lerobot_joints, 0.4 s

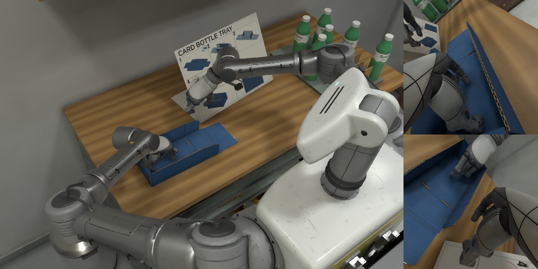R joints 66 48 -72 90 89 -47 -43, 713 -141 102, 24 -9 -97, 4 100 -8, 24, tips 15 22 122, 17 79 124, 7 47 80, -11 43 71. L joints 58 42 -74 93 88 -43 -32, 624 71 16, 2 0 -100, -9 100 0, 43, tips 12 -10 131, 16 -92 133, 6 -47 80, -11 -43 71. Torso joints 812. Base. Camera -124 428 1115, 54 -38 -75, -56 -83 1
{"right_j1.pos": 65.6, "right_j2.pos": 47.9, "right_j3.pos": -71.9, "right_j4.pos": 89.7, "right_j5.pos": 89.4, "right_j6.pos": -47.0, "right_j7.pos": -43.5, "right_grip.pos": 24, "right_thumb_x.pos": 15.0, "right_thumb_y.pos": 22.2, "right_thumb_z.pos": 122.5, "right_index_x.pos": 17.1, "right_index_y.pos": 78.9, "right_index_z.pos": 123.7, "right_middle_x.pos": 6.6, "right_middle_y.pos": 46.8, "right_middle_z.pos": 80.5, "right_ring_x.pos": -10.9, "right_ring_y.pos": 43.4, "right_ring_z.pos": 71.4, "left_j1.pos": 58.4, "left_j2.pos": 42.3, "left_j3.pos": -74.4, "left_j4.pos": 93.0, "left_j5.pos": 87.9, "left_j6.pos": -42.9, "left_j7.pos": -32.1, "left_grip.pos": 42, "left_thumb_x.pos": 12.2, "left_thumb_y.pos": -9.7, "left_thumb_z.pos": 130.9, "left_index_x.pos": 16.0, "left_index_y.pos": -91.6, "left_index_z.pos": 132.5, "left_middle_x.pos": 6.4, "left_middle_y.pos": -46.9, "left_middle_z.pos": 79.7, "left_ring_x.pos": -10.7, "left_ring_y.pos": -43.5, "left_ring_z.pos": 70.9, "t1.pos": 811.9, "forward.pos": 0.0, "left.pos": 0.0, "turn_left.pos": 0.0}

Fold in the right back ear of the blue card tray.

{"right_j1.pos": 65.1, "right_j2.pos": 47.6, "right_j3.pos": -72.6, "right_j4.pos": 89.5, "right_j5.pos": 86.8, "right_j6.pos": -45.6, "right_j7.pos": -39.5, "right_grip.pos": 23, "right_thumb_x.pos": 14.7, "right_thumb_y.pos": 22.3, "right_thumb_z.pos": 122.4, "right_index_x.pos": 16.9, "right_index_y.pos": 79.5, "right_index_z.pos": 123.5, "right_middle_x.pos": 6.4, "right_middle_y.pos": 46.9, "right_middle_z.pos": 80.2, "right_ring_x.pos": -10.9, "right_ring_y.pos": 43.4, "right_ring_z.pos": 71.7, "left_j1.pos": 57.6, "left_j2.pos": 41.7, "left_j3.pos": -74.8, "left_j4.pos": 91.7, "left_j5.pos": 88.4, "left_j6.pos": -42.7, "left_j7.pos": -33.4, "left_grip.pos": 41, "left_thumb_x.pos": 12.1, "left_thumb_y.pos": -9.3, "left_thumb_z.pos": 131.7, "left_index_x.pos": 17.8, "left_index_y.pos": -87.9, "left_index_z.pos": 132.6, "left_middle_x.pos": 6.5, "left_middle_y.pos": -47.1, "left_middle_z.pos": 79.0, "left_ring_x.pos": -10.6, "left_ring_y.pos": -43.3, "left_ring_z.pos": 70.7, "t1.pos": 810.8, "forward.pos": 0.0, "left.pos": -0.1, "turn_left.pos": 0.0}
